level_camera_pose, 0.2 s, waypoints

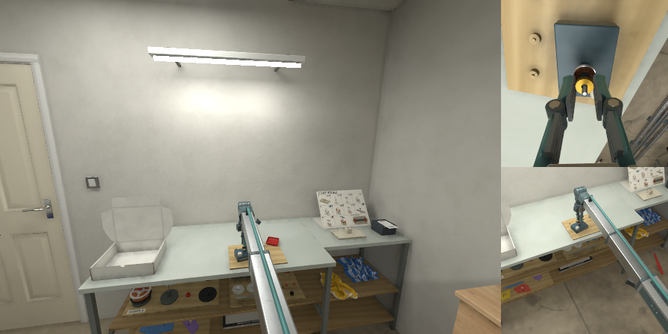R -36 664 1054, 0 100 1, 42 0 -91, 19. Base. Camera 765, 0 18 98, 100 0 0
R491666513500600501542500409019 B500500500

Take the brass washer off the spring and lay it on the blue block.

R491665513500600501542501409011
